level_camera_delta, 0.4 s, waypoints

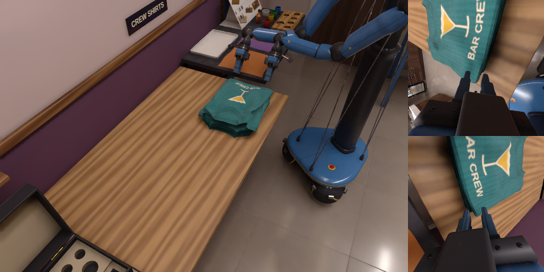R 158 1016 1563, -29 79 -54, -37 -61 -70, 26. L 326 1017 1473, -29 80 -53, 38 60 70, 26. Base. Camera 1144, -2 70 71, 100 3 0

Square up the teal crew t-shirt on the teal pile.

R462434426522500488500 L462435426521500488500 B500500500
